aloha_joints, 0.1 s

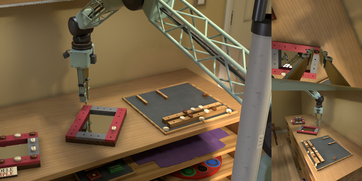R joints -9 65 58 0 57 -43, 1044 161 871, 0 0 -100, 79 -61 0, 25. Torso joints 159. Camera -496 745 1681, 79 -44 -43, -48 -88 1
[-0.156, 1.127, 1.014, 0.005, 1.000, -0.756, 0.14, 0.159]

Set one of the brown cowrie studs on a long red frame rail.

[-0.157, 1.131, 1.009, 0.002, 1.004, -0.753, 0.12, 0.159]
